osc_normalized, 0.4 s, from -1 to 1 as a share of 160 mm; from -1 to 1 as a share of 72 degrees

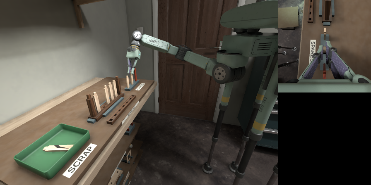R 745 -202 122, 20 49 -85, 93 -38 0, 6. Camera 686 659 370, 2 -90 -43, -100 1 -7

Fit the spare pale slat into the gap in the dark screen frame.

[0.033, 0.000, 0.221, 0.000, 0.000, 0.000, 1.00]
